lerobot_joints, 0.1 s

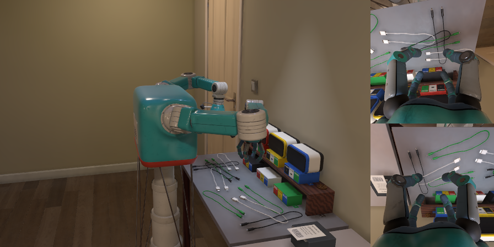R joints 73 78 -65 133 99 -88 25, 326 -272 271, -4 0 -100, 69 72 -3, 54, tips 0 -34 123, 34 0 123, 0 34 123, -34 0 123. L joints 73 71 -65 128 98 -90 21, 339 251 262, -8 -1 -100, -62 78 4, 59, tips 0 36 123, 36 0 123, 0 -36 123, -36 0 123. Torso joints 507. Base. Camera -228 -1583 816, 20 94 -27, 98 -21 -1
{"right_j1.pos": 73.4, "right_j2.pos": 77.6, "right_j3.pos": -64.5, "right_j4.pos": 132.8, "right_j5.pos": 98.9, "right_j6.pos": -87.6, "right_j7.pos": 25.2, "right_grip.pos": 43, "right_thumb_x.pos": 0.0, "right_thumb_y.pos": -33.6, "right_thumb_z.pos": 122.9, "right_index_x.pos": 33.7, "right_index_y.pos": 0.0, "right_index_z.pos": 123.2, "right_middle_x.pos": 0.0, "right_middle_y.pos": 33.7, "right_middle_z.pos": 123.2, "right_ring_x.pos": -33.7, "right_ring_y.pos": 0.0, "right_ring_z.pos": 123.2, "left_j1.pos": 73.1, "left_j2.pos": 71.1, "left_j3.pos": -64.6, "left_j4.pos": 128.3, "left_j5.pos": 98.4, "left_j6.pos": -89.6, "left_j7.pos": 21.2, "left_grip.pos": 47, "left_thumb_x.pos": 0.0, "left_thumb_y.pos": 36.4, "left_thumb_z.pos": 123.3, "left_index_x.pos": 36.1, "left_index_y.pos": 0.0, "left_index_z.pos": 123.2, "left_middle_x.pos": 0.0, "left_middle_y.pos": -36.1, "left_middle_z.pos": 123.2, "left_ring_x.pos": -36.1, "left_ring_y.pos": 0.0, "left_ring_z.pos": 123.2, "t1.pos": 506.6, "forward.pos": 0.0, "left.pos": 0.0, "turn_left.pos": 0.0}

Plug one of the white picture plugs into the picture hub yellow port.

{"right_j1.pos": 67.8, "right_j2.pos": 83.2, "right_j3.pos": -65.1, "right_j4.pos": 135.7, "right_j5.pos": 90.1, "right_j6.pos": -81.6, "right_j7.pos": 19.2, "right_grip.pos": 42, "right_thumb_x.pos": 0.0, "right_thumb_y.pos": -34.0, "right_thumb_z.pos": 122.9, "right_index_x.pos": 33.4, "right_index_y.pos": 0.0, "right_index_z.pos": 123.3, "right_middle_x.pos": 0.0, "right_middle_y.pos": 33.4, "right_middle_z.pos": 123.3, "right_ring_x.pos": -33.4, "right_ring_y.pos": 0.0, "right_ring_z.pos": 123.3, "left_j1.pos": 69.5, "left_j2.pos": 68.0, "left_j3.pos": -66.3, "left_j4.pos": 124.4, "left_j5.pos": 92.8, "left_j6.pos": -87.1, "left_j7.pos": 5.1, "left_grip.pos": 48, "left_thumb_x.pos": 0.0, "left_thumb_y.pos": 36.9, "left_thumb_z.pos": 123.3, "left_index_x.pos": 36.2, "left_index_y.pos": 0.0, "left_index_z.pos": 123.1, "left_middle_x.pos": 0.0, "left_middle_y.pos": -36.2, "left_middle_z.pos": 123.1, "left_ring_x.pos": -36.2, "left_ring_y.pos": 0.0, "left_ring_z.pos": 123.1, "t1.pos": 506.6, "forward.pos": 0.0, "left.pos": 0.0, "turn_left.pos": 0.0}
